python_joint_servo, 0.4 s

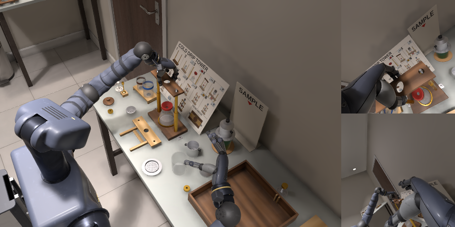R joints 28 31 -5 116 108 -50 28, 469 -97 417, -24 97 -5, 87 24 43, 96, tips 15 -12 123, 21 106 124, 4 106 125, -13 107 122, -28 104 102. L joints 61 46 -26 90 49 -95 19, 622 367 290, -1 1 -100, -100 -3 1, 50, tips 15 -14 124, 24 -79 125, 6 -79 125, -10 -42 56, -22 -41 51. Torso joints 677. Base. Camera 70 -591 1251, 35 59 -73, 86 -51 0
right.servo_j([0.490, 0.541, -0.087, 2.032, 1.889, -0.881, 0.494])
right.gripper.move(0.096)
right.move_thumb(0.015, -0.012, 0.123)
right.move_index(0.021, 0.106, 0.124)
right.move_middle(0.004, 0.106, 0.125)
right.move_ring(-0.013, 0.107, 0.122)
right.move_little(-0.028, 0.104, 0.102)
left.servo_j([1.060, 0.803, -0.453, 1.566, 0.860, -1.655, 0.325])
left.gripper.move(0.050)
left.move_thumb(0.015, -0.014, 0.124)
left.move_index(0.024, -0.079, 0.125)
left.move_middle(0.006, -0.079, 0.125)
left.move_ring(-0.010, -0.042, 0.056)
left.move_little(-0.022, -0.041, 0.051)
torso.move(0.677)
base.move(0.000, 0.000, 0.000)

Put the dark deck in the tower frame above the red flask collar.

left.servo_j([1.038, 0.808, -0.450, 1.574, 0.858, -1.640, 0.327])
left.gripper.move(0.035)
left.move_thumb(0.018, -0.046, 0.116)
left.move_index(0.022, -0.062, 0.122)
left.move_middle(0.005, -0.063, 0.121)
left.move_ring(-0.011, -0.042, 0.057)
left.move_little(-0.021, -0.041, 0.051)
